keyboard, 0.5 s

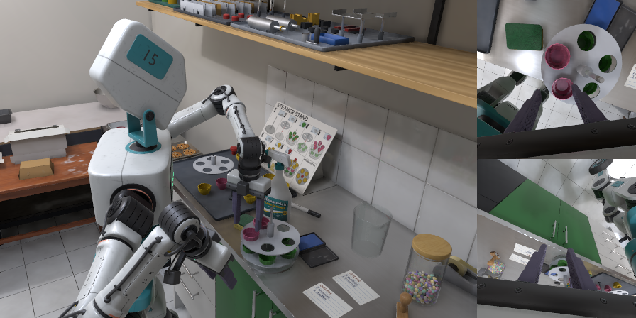R -26 666 751, 29 86 41, -81 -1 59, 44. L 41 750 1094, 0 100 -1, 86 0 -52, 65. Base. Camera 878, 1 43 90, 100 -2 0

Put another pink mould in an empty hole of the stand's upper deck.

L> a53 r3 w95
